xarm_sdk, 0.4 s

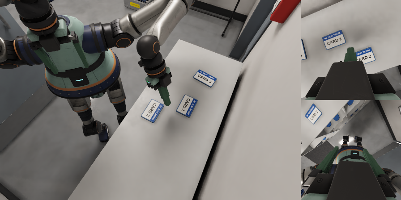R 280 48 219, 0 0 -100, 0 -100 0, 80. L 394 334 57, 37 22 -90, 49 -87 -1, 0. Camera 668 188 607, -47 14 -87, 27 96 0
right.set_servo_cartesian([280.3, 48.0, 219.0, -180.0, 0.0, 0.0])
right.set_gripper_position(850)
left.set_servo_cartesian([394.4, 333.6, 57.5, -179.1, -25.3, 28.8])
left.set_gripper_position(0)

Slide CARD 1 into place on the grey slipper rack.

right.set_servo_cartesian([280.4, 48.0, 218.9, -180.0, 0.0, 0.0])
left.set_servo_cartesian([397.2, 358.5, 58.8, -179.3, -25.3, 45.4])
left.set_gripper_position(15)
